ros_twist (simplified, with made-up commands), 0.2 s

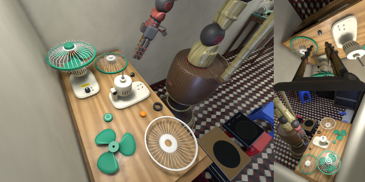R 476 -53 188, 37 -9 -92, 21 98 -1, 44. Camera 690 545 614, -23 -59 -78, -95 30 5

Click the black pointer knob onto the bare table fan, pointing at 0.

twist: {linear: {x: 0.003, y: 0.002, z: -0.077}, angular: {x: 0.00, y: 0.00, z: 0.00}}
gripper: {position: 0.044}
